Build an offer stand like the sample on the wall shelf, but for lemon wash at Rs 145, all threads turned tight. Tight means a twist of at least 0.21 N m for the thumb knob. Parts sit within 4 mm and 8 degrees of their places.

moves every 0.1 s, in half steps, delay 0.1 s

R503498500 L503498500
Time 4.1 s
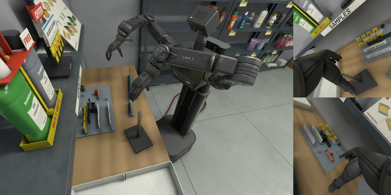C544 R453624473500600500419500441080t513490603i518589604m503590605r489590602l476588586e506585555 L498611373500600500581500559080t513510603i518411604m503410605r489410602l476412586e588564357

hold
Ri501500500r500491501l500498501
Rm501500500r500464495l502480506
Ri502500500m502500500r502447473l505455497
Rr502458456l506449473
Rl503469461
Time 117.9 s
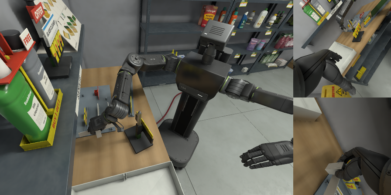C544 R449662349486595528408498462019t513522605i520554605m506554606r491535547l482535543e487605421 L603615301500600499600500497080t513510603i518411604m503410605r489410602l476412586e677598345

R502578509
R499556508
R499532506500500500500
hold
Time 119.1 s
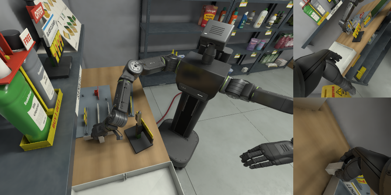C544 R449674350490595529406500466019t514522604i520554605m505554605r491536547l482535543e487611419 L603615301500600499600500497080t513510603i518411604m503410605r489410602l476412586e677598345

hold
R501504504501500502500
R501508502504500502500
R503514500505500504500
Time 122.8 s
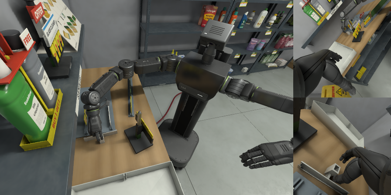C544 R449668351500600499532499405046t513510605i520568606m505568606r492533555l482533550e477622436 L602615301500600499600500497080t513510603i518411604m503410605r489410602l476412586e677598345

hold
hold
hold
R501516502t500505500i500495500m500494500
R501532502
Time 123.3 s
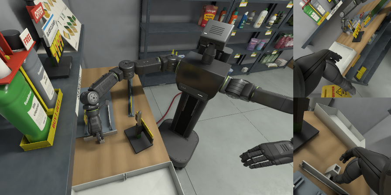C544 R450668351500600500533500406045t513510605i520568606m505568606r492533555l482533550e477622436 L602615302500600499600500497080t513510603i518411604m503410605r489410602l476412586e677598345

R501542502t500505500i500495500m500494500
R501540502t500504500i500494500m500494500e504514489
R501530502t500505500i500494500m500494500
R501518502i500494500m500494500
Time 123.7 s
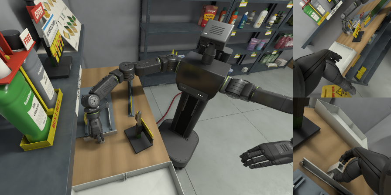C544 R450675351500600500533500406032t513516605i520560606m505560606r492533555l482533550e477625435 L602615302500600499600500497080t513510603i518411604m503410605r489410602l476412586e677598345

Rt500505500i500493500m500494500
Rt500505500i500493500m500494500
Rt500506500i500493500m500494500
Rt500503499i499498499m500498499
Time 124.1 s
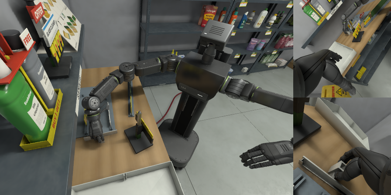C544 R450677350500600500533500406021t513519605i520553606m505553606r492533555l482533550e478625435 L603615302500600499600500497080t513510603i518411604m503410605r489410602l476412586e677598345

Rt500509498i499497499m500497498r500500499l500500499
Rt501514496i499495498m500495497r500500497l500500498
R502490503t501514496i499494498l501500498
R505478506l501500498
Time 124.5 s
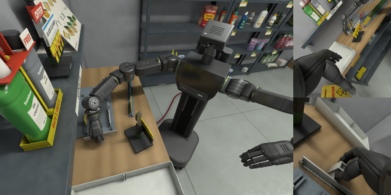C544 R450677350500600500533500406019t513521604i520553606m506553606r492533553l482533548e478625435 L602615302500600499600500497080t513510603i518411604m503410605r489410602l476412586e677598345

R508458507m499494497r500500498l501501498
R513440510r500500498
R530416523500504500500
R548398536500506500500r500500498l500500498
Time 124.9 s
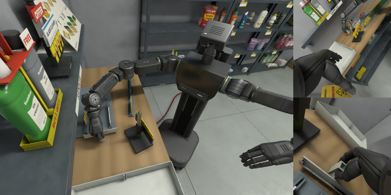C544 R452668352500600500533500406019t513521604i520553606m505553605r492534551l483534546e476621439 L602615301500600499600500497080t513510603i518411604m503410605r489410602l476412586e677598345

R562386545500510500500e482436582
R568380549502514499500
R570378545502526499500m500494498r500501498l500500498
R570378542500536497500
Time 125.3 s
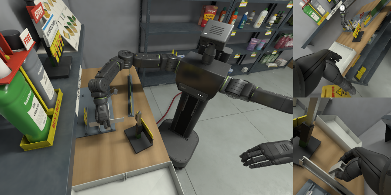C544 R462649359499600500525500403019t513521604i520553606m505553605r492534549l482534544e473610453 L603615302500600499600500497080t513510603i518411604m503410605r489410602l476412586e677598345

R571376537499550498500
R569376535499560498500e514428545
R568374533500566500500
R569376531502570499500r500501499l500501500
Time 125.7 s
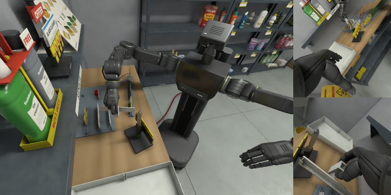C544 R474628365499600500493500400019t513521604i520553606m505553605r492534548l482534543e475599461 L602615302500600499600500497080t513510603i518411604m503410605r489410602l476412586e677598344

R571388521500574497500e534414499
R573406507499576498500e551396484
R576432490499578498500e569380468
R574452479500578500500e589372452
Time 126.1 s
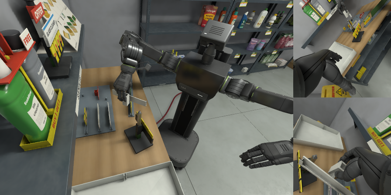C544 R486611366500600500452500413019t513521604i520553606m505553605r492535547l482535543e482582460 L602615302500600499600500497080t513510603i518411604m503410605r489410602l476412586e677598344

R573472467500578500500e603380434
R568488461500576500500e612396422
R552510466498560501500e589432429
R535528476498540501500e557466446
